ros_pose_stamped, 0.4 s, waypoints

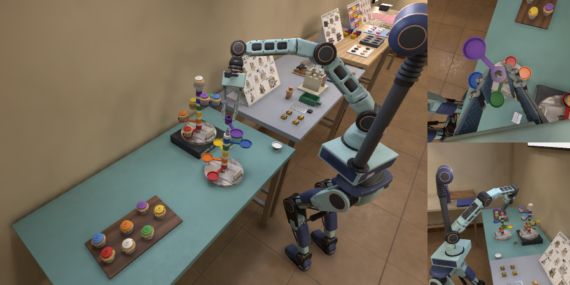R 320 559 337, -42 34 -84, 63 77 0, 28. Base. Camera -481 1109 996, 66 -39 -64, -48 -87 4
pose: {position: {x: 0.3196, y: 0.5589, z: 0.3374}, orientation: {x: -0.323, y: -0.904, z: -0.093, w: 0.264}}
gripper: {position: 0.0282}
base: {forward: 0.0000, left: 0.0000, turn_left: 0.000}

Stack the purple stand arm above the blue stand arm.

pose: {position: {x: 0.3063, y: 0.5687, z: 0.3343}, orientation: {x: -0.323, y: -0.902, z: -0.096, w: 0.271}}
gripper: {position: 0.0000}
base: {forward: 0.0000, left: -0.0001, turn_left: 0.000}
